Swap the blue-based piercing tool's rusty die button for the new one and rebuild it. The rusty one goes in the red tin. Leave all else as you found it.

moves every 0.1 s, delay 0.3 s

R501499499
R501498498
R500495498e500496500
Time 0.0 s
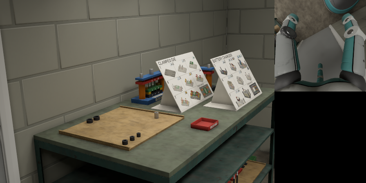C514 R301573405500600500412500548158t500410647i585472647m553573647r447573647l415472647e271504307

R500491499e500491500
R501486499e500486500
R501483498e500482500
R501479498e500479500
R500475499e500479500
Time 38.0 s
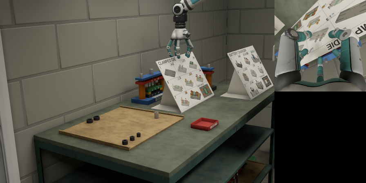C514 R554570738499600500419499558081t500452647i545485647m527539646r471540647l455485647e635466691

R502502484m503499501
R503502487
R502500492r501498500
Rm499500500
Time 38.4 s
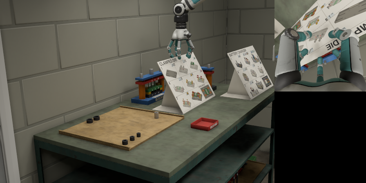C514 R554570732500600500419499558081t500452647i545485647m528539646r471540646l455485647e635463688

Rr501498500
Rr501498500
R502499500
R504498497r501498500
R506497493
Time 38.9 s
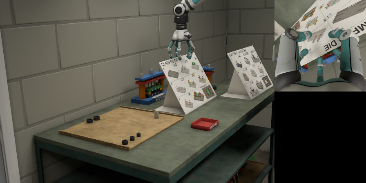C514 R555571729500600500418500558081t500452647i545485647m529539647r471539647l455485647e636462686

R509497489
R512498487
R515499487
R516499487
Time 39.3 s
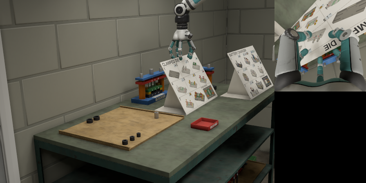C514 R556570727500600500418500558081t500452647i545485647m529539647r472539647l455485647e636461686

R516499486
R515499486
R515499486
R515499486
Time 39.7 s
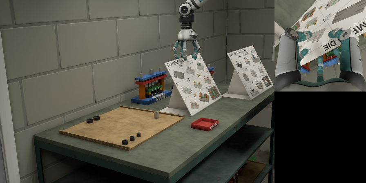C514 R562570721500600500418500558080t500452647i545485647m529539647r472539647l455485647e640456682

R514499488
R511499491
R507500495
hold
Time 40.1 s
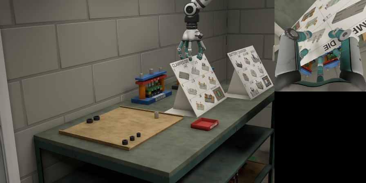C514 R568570715500600500418500558080t500452647i545485647m529539647r472539647l455485647e644451679

hold
Rr500499499
R503499500
R506499497
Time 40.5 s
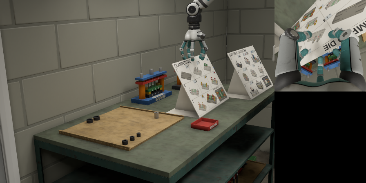C514 R569570713500600500418500558080t500452647i545485647m529539647r472539647l455485647e646450678

R510499494
R513498492
R515499491
R518499489
R521500486r500498501
